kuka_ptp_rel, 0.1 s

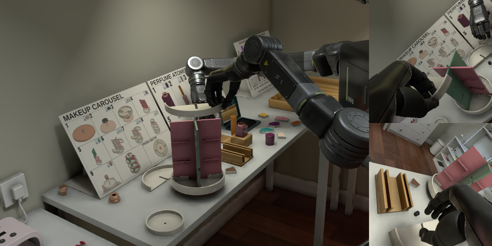R joints 67 58 -56 64 118 -94 -94, 486 -374 908, 5 15 -99, -13 98 15, 25, tips 15 27 125, 21 67 126, 4 67 125, -12 67 122, -28 68 109. L joints 92 35 -63 104 81 -69 18, 495 27 1117, 13 -16 -98, -61 76 -21, 0, tips 15 -41 125, 21 -58 125, 4 -55 125, -13 -55 122, -28 -54 110. Torso joints 270. Base. Camera 707 1151 1524, -8 -92 -37, -99 11 -6

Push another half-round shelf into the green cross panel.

R: PTP_REL {A1 -0.57, A2 -1.46, A3 0.03, A4 -4.01, A5 -0.56, A6 0.11, A7 -1.55}
R: GRIP(19.0)
R: SET_thumb({thumb_x -1.0, thumb_y -5.1, thumb_z 1.0})
R: SET_index({index_x 0.0, index_y 2.4, index_z 0.1})
L: GRIP(0.0)
